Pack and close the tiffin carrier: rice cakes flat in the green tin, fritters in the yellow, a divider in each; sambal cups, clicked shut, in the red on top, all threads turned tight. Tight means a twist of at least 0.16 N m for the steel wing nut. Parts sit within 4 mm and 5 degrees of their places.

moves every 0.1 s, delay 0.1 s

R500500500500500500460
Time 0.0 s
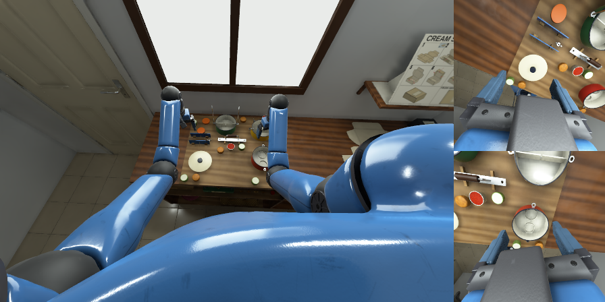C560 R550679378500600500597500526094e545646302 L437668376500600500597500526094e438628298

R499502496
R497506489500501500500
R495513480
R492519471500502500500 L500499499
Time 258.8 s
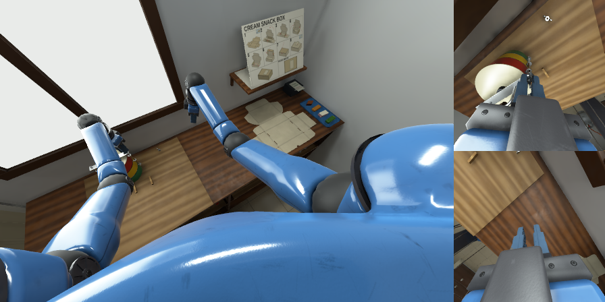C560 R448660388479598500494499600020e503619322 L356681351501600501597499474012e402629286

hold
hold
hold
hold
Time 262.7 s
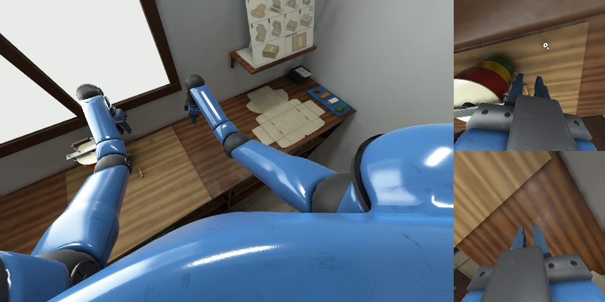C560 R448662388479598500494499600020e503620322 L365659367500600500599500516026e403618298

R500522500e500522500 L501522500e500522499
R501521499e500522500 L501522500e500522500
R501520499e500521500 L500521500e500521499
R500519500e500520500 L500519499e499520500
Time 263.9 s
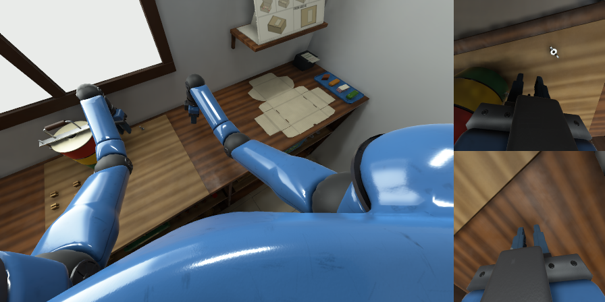C560 R448662388479598500494499600020e503620322 L365659367500600500599500516026e403618298

R500515500e500520501 L500515499e499520500
R500510500e500514500 L500510500e499514500
R500506500e500507500 L501505500e500507500
hold
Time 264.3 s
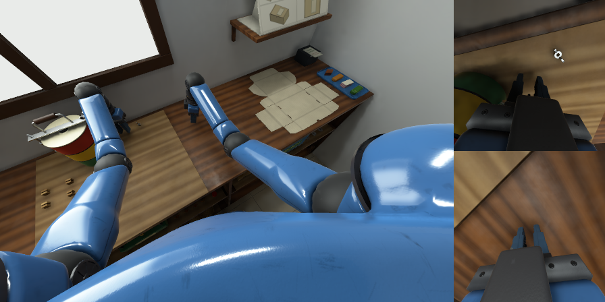C560 R448660388479598500494499600020e503619322 L365657367500600500599500516026e403616298

hold
L500500500
hold
hold
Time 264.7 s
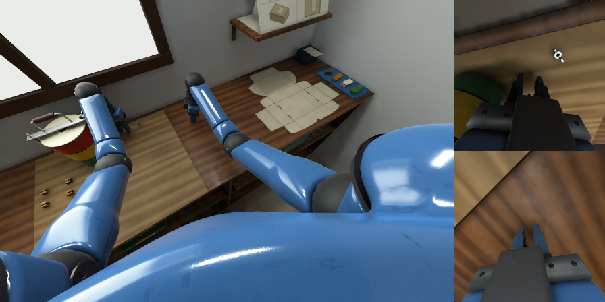C560 R448660388479598500494499600020e503619323 L365657367500600500599500516026e403616299

L503499505500496500500
L506498510500491500500
L511496517500486500500
L514495523501482500500
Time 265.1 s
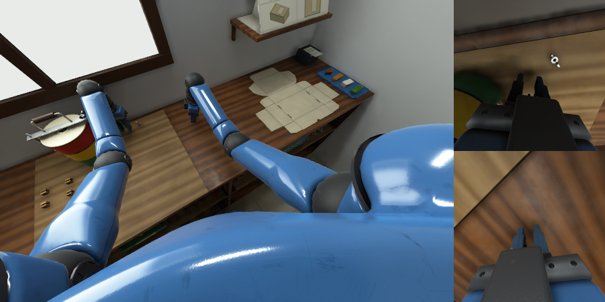C560 R448660388479598500494499600020e503619323 L368657372500600500596500528026e404613302

L515494525501480500500
L515495524500481500500
L511496518500485500500
L507497511501490500500
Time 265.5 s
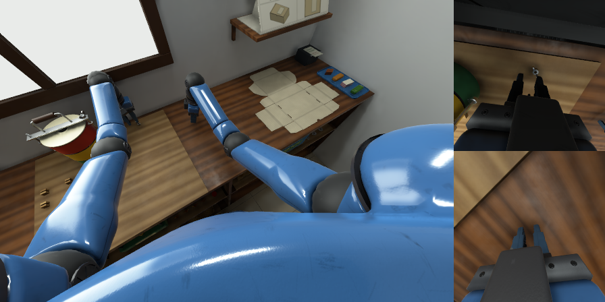C560 R448660388479598500494499600020e503619322 L374655381500600500585500553026e406603308

L503498505501495500500
hold
hold
hold
L500503500500496500500
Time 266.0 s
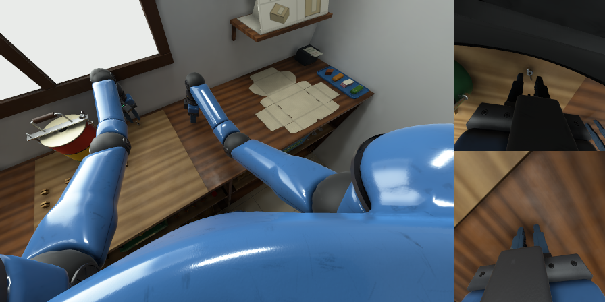C560 R448660388479598500494499600020e503619322 L375654383500600501582500557026e406602309

L501507500500491499500
L501512501499487499500
L500516500499486500500
L500516500500490500500
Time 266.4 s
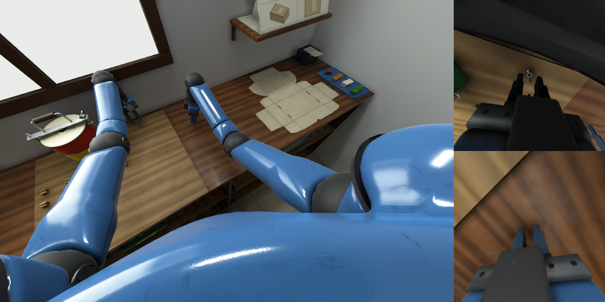C560 R448660388479598500494499600020e503619322 L375658383501600500573500569026e406601310

L501514500
L500508500
hold
hold
